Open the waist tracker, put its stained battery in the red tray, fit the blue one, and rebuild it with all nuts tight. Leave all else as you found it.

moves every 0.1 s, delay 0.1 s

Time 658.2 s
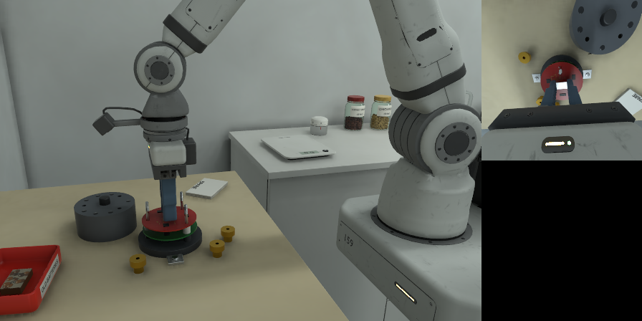C519 R472576397500600500474500597021e538452404

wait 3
R500500500500500500510
R501500500500500500509
hold
hold
R500498500
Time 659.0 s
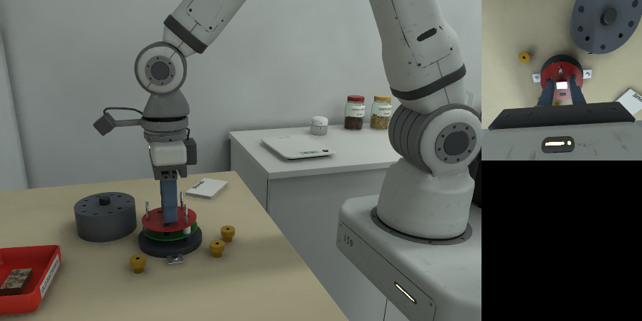C519 R472576397500600500474500597030e538452404

R500489500
R500478500
R498475501
R494477502
R483483507
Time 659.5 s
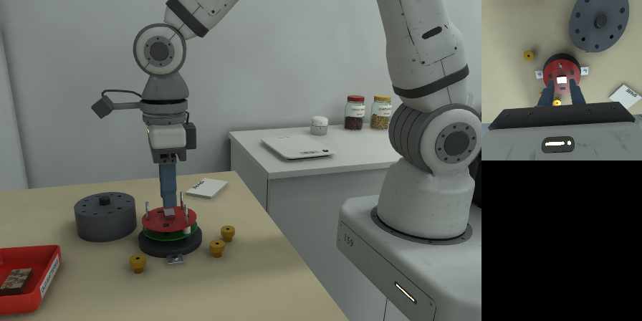C519 R472568397500600500474500597030e543450405

R470488511
R458494515
R453499517
R456505517
R463510514
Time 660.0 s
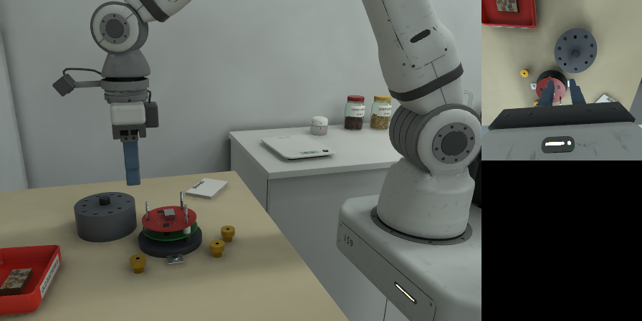C519 R455563404500600500474500597030e533454407

R475514509
R487515505
R496510502
hold
hold
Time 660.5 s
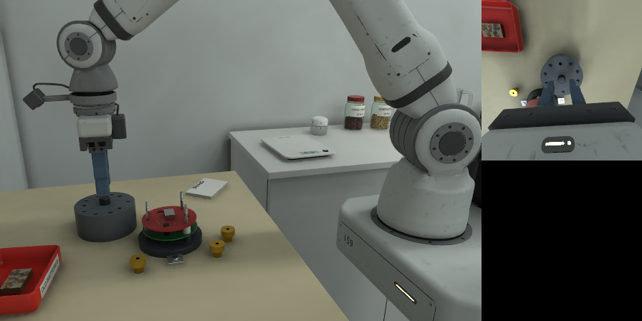C519 R443569408500600500474500597030e522461409

hold
R500505500
R500511500
R500513500
R500510500
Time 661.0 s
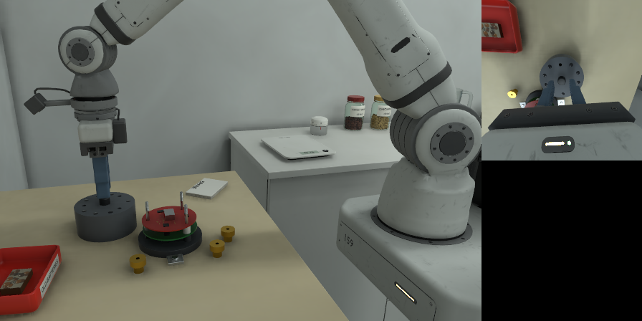C519 R443571408500600500474500597030e521462408

R500506500
R500504500
hold
hold
R500500500500500500480
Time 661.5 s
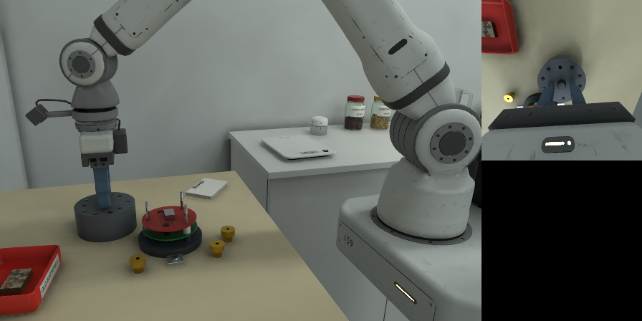C519 R443575408500600500474500597030e519463408

hold
hold
hold
hold
hold
R501497500
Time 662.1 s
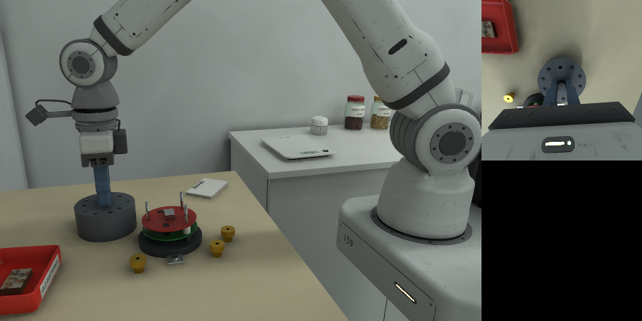C519 R443575408500600500474500597017e519463408

R501487500
R502474499
R505461498
R511454496
R519457494
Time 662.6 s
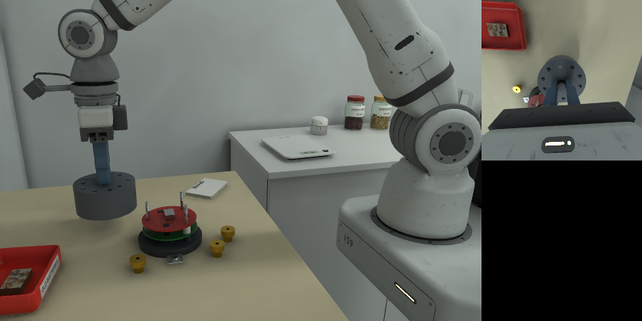C519 R444562408500600500474500597017e524460408

R526466491
R534479488
R541490485
R542498484
R538504486
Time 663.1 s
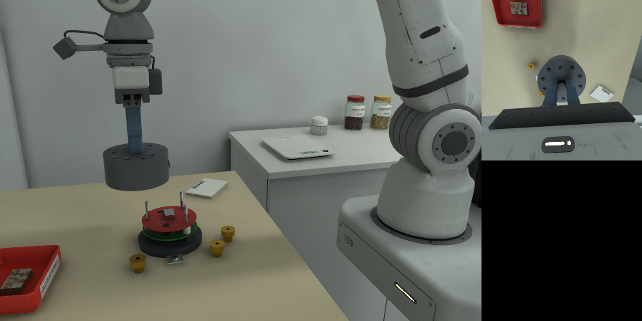C519 R462549401500600500474500597017e543450407

R528511490
R517516494
R507524497
R501530499
R500527500
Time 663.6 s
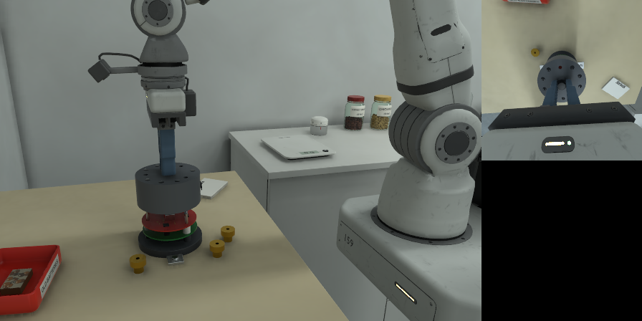C519 R472559397500600500474500597017e550448405

R500520501
R500510501
hold
hold
hold
R500501500
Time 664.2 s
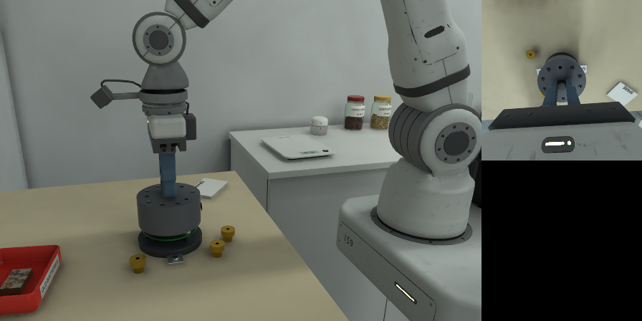C519 R472566397500600500474500597017e545449405

R500503500
R501504500
R501505500
R500505500
R500505500
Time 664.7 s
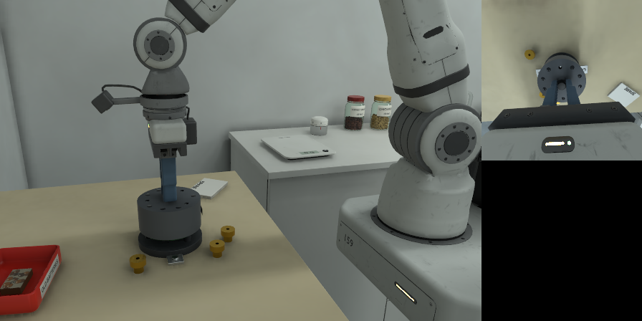C519 R472568397500600500474500597017e544450405

R500505500
R500504500
R500504500
R500505500
R500505500
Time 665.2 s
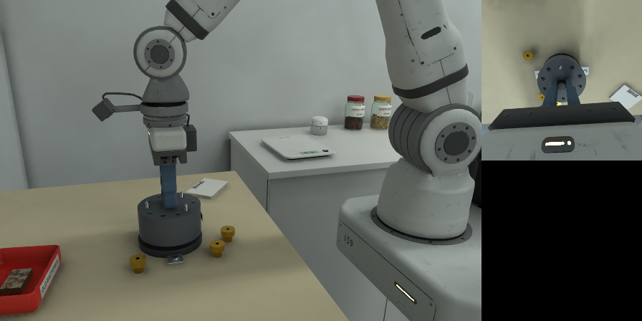C519 R472571397500600500474500597017e542450405

R500505500
R500503500
R500500500
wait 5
R500500500500500500512
hold
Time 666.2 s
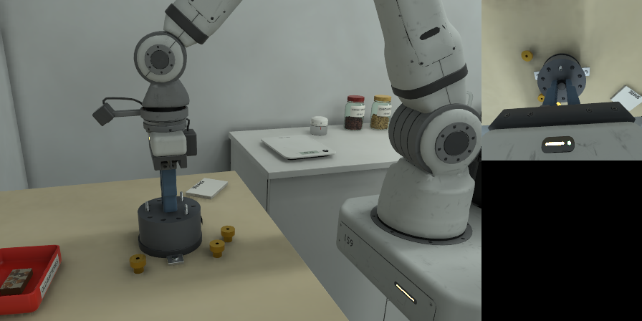C519 R472572397500600500474500597017e541451404

hold
hold
R500499500
R500492500
R500482500500499500505
R498475493500492500500
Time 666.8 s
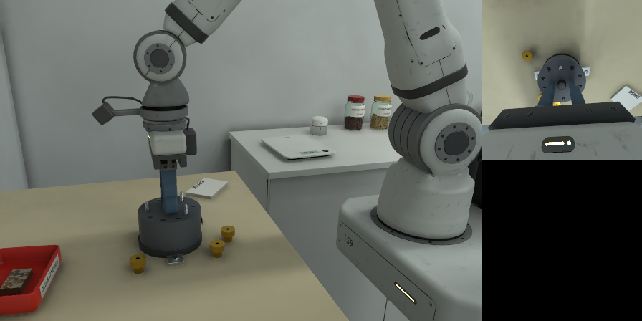C519 R472571397500600500474500597029e542451405

R494473483500482500500
R489481471500469500500
R486493462500457500500
R486510463500451500500
R488525469500450500500
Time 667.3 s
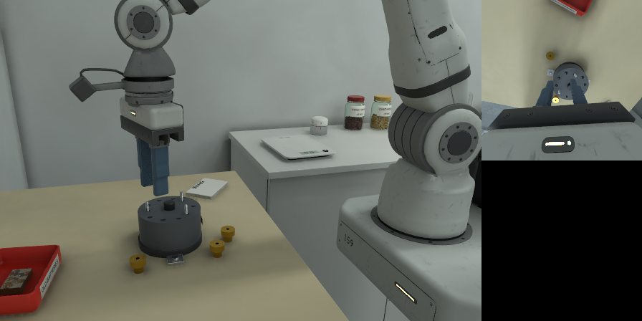C519 R468561386500600500434500575034e544450401

R492533480500450500500
R496533489500450500500
R498526496500457500500
R499519499500467500500
R500511500500481500500
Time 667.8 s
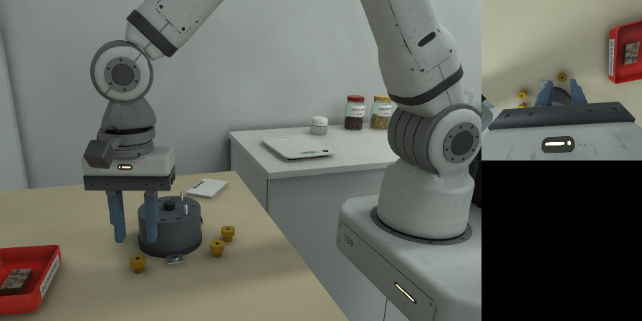C519 R464576376500600500400500495034e532456395

R501504500499493501500
hold
R500499500500500500500
hold
R500500500
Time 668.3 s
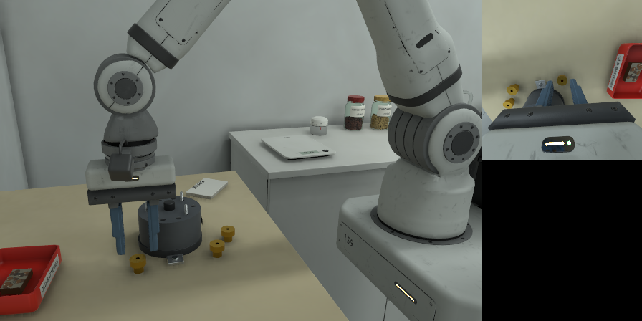C519 R464579376500600500403500477034e530457395

R500503500
R500508500
R499511500
R500510500
R500507500
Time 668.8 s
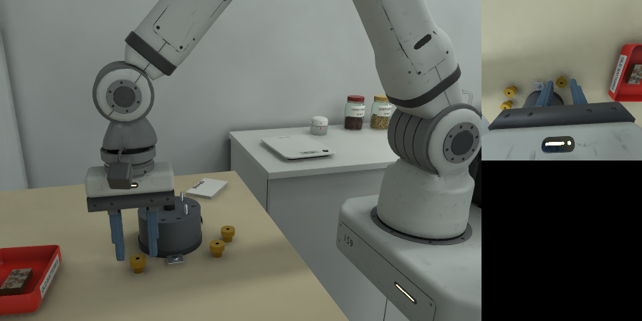C519 R464582376500600500403500477034e528458394

R500504500500500500480
R500502500
hold
hold
hold
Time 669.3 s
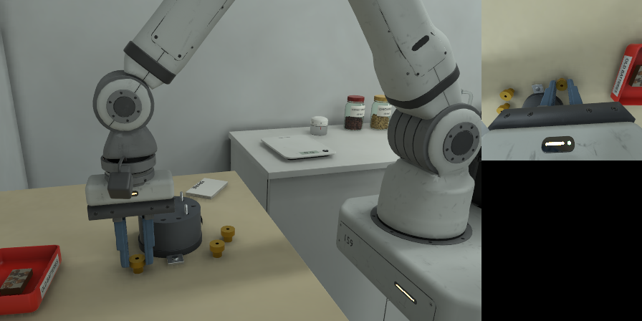C519 R464584376500600500403500477022e527459394

R500491500500495500500
R500479501500487500500
R501465503500478500490
R501454506500470500500
R500454516500466500500
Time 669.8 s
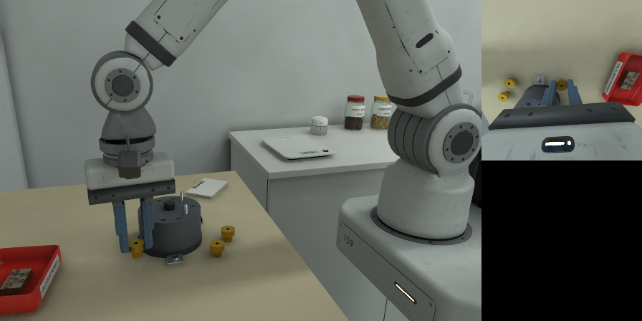C519 R464575376500600500409500459022e532456395

R500461527500465500500
R500479534500465500500
R500496537501465500500
R500508529501470500500
R500514516500478500500
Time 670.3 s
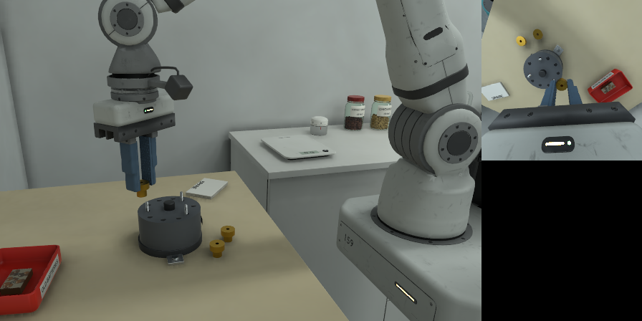C519 R464560391500600500452500412021e541451403

R500511506500487500500
hold
hold
R500500500500500500500
hold
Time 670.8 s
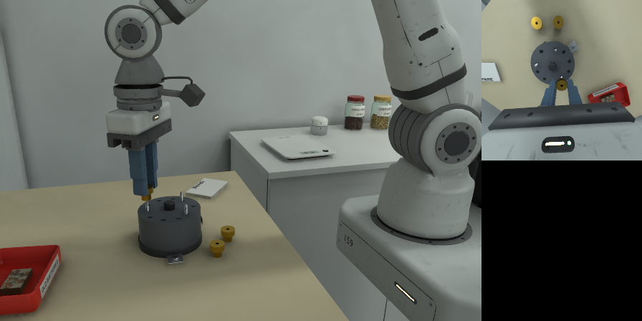C519 R464564395500600500472500404021e539452404

hold
R501501500
R501503500
R500504500
R500504500
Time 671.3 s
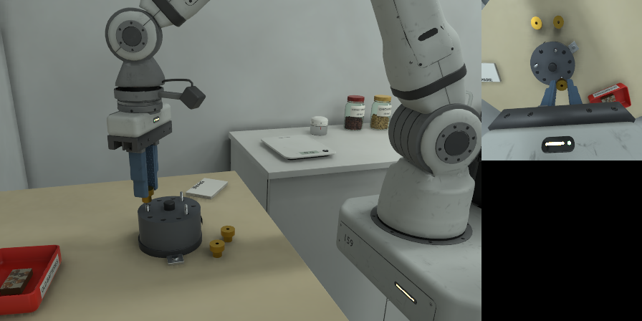C519 R464565395500600500473500404021e539452404

R500504500
R500504500
R500504500
R500504500
R500504500
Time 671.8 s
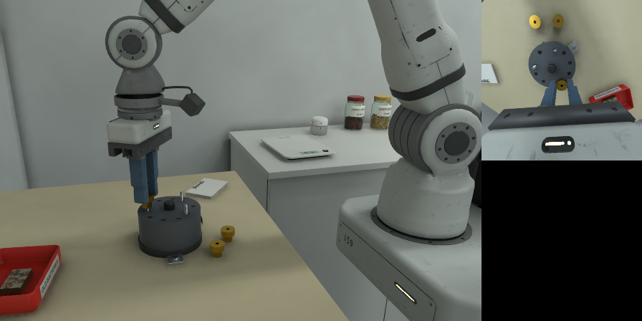C519 R464567395500600500472500404021e538452404

R500504500
R500503500
R500500500
hold
hold
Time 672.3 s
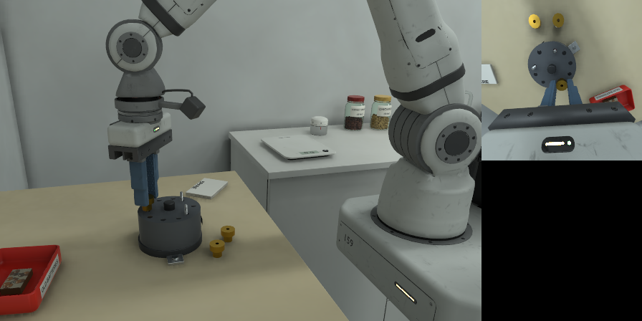C519 R464568395500600500473500404021e537453404

hold
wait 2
R500500500500516500500
R500500500500534500500
R500500500500547500500
R500500500500555500500
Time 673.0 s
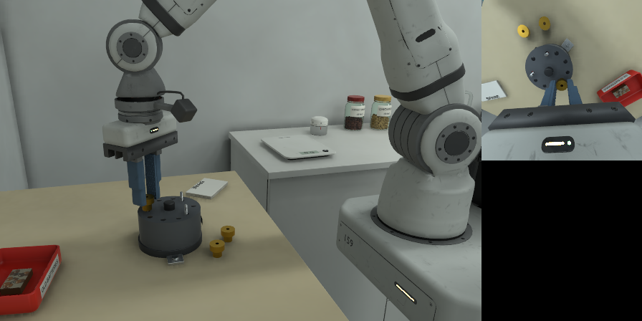C519 R464568395500600500442500418021e537453404

R500500500500559500500
R500500500500559500500
R500500500500559500500
R500500500500559500500
R500500500500559500500
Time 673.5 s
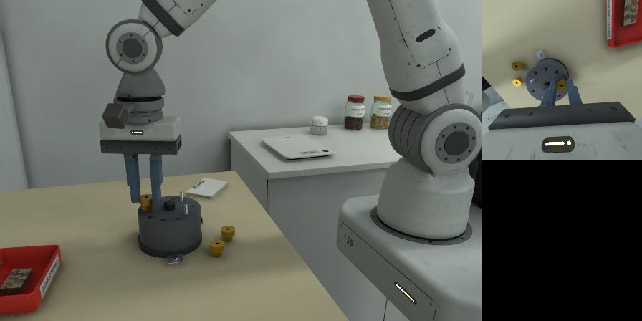C519 R464568395500600500401500515021e537453404

R500500500500559500500
R500500500500559500500
R500500500500559500500
R500500500500559500500
R500500500500559501500
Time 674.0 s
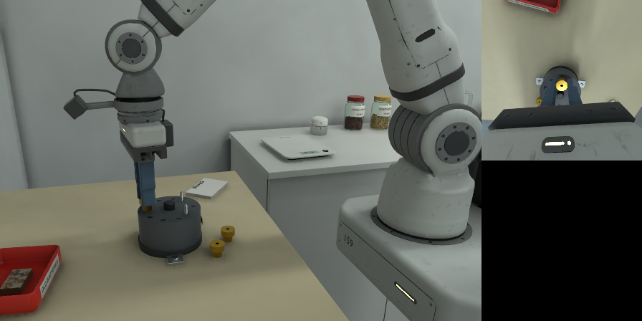C519 R464568395500600500469500595021e537453404

R500500500500559501500
R500500500500559500500
R500500500499559500500
R500500500499559501500
R500500500499559500500
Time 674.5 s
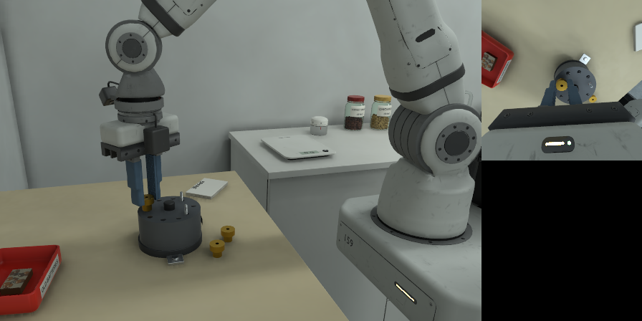C519 R464568395500600500572500570021e537453404

R500500500499559500500
R500500500500559501500
R500500500500559500500
R500500500499559501500
R500500500500558501500
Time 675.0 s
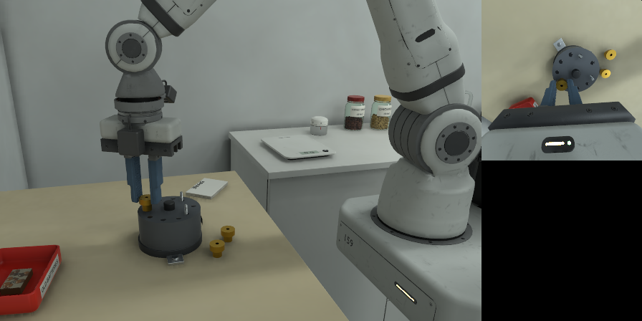C519 R464568395500600500594500467021e537453404

R500500500500551500500
R500500500500541500510
R500500500500524500508
hold
R500500500500501500500
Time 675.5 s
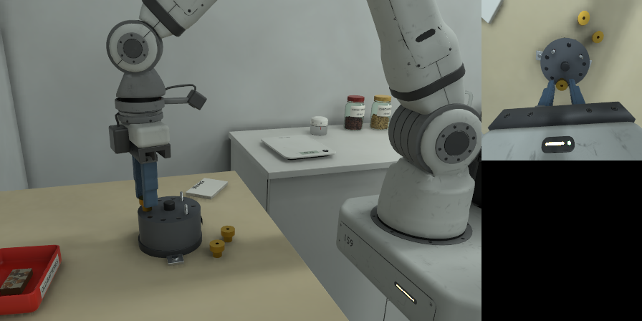C519 R464568395500600500549500413031e537453404

R500500500500497500500
R500500500500483500500
R500500500500467500500
R500500500500454500500
R500500500500445500500
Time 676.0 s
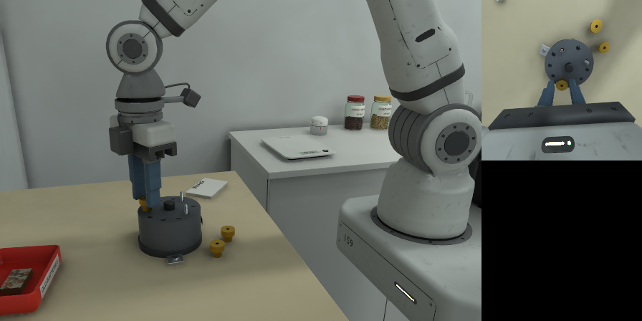C519 R464569395500600500575500434029e537453404

R500499500500442500500
R501499500500441500500
R501500500500441500500
R500500500501441500500
R500500500501441500500
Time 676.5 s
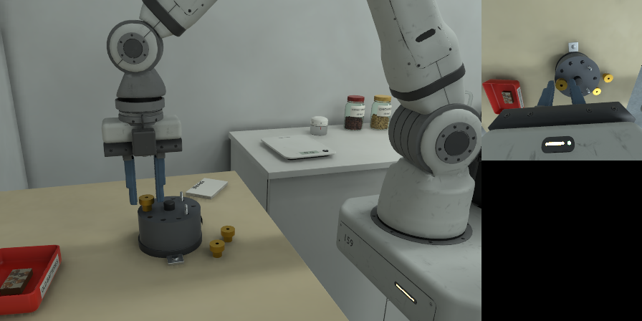C519 R464569395500600500593500537029e537453404

R500500500500441500500
R500500500500441500500
R500500500500441500500
R500499500500441500500
R500499500501441500500
